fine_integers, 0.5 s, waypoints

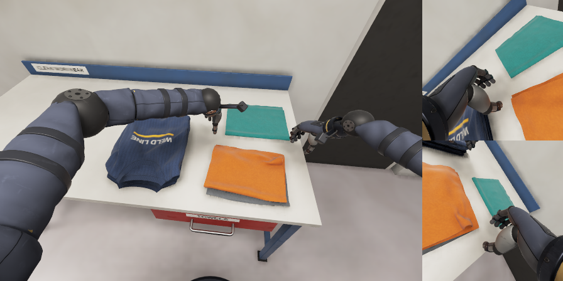R 631 -279 916, 0 0 -100, 83 55 0, 49, tips 15 15 125, 21 79 125, 4 79 126, -13 79 122, -28 81 110. L 687 44 935, 0 0 -100, -100 1 0, 49, tips 15 -15 125, 21 -79 126, 4 -79 125, -13 -80 122, -27 -82 110. Base. Head 6 49. Camera 134 8 1478, 65 7 -75, 10 -100 0
63099,-27918,91616,-14860,-27653,-28,4905,1529,1474,12462,2106,7856,12539,400,7900,12567,-1279,7925,12155,-2774,8117,10964,68742,4410,93550,22023,-22346,-44,4934,1502,-1462,12460,2135,-7910,12563,360,-7883,12544,-1271,-7972,12170,-2742,-8166,10955,0,0,0,988,8492

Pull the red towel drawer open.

62766,-27925,91851,-14875,-27686,-58,4912,1455,1506,12462,2102,7893,12541,403,7909,12564,-1276,7943,12158,-2768,8136,10961,68420,4412,93802,22009,-22362,-27,4855,1460,-1423,12460,2132,-7929,12564,367,-7793,12539,-1267,-8032,12172,-2737,-8185,10953,-9838,-1,0,973,8504
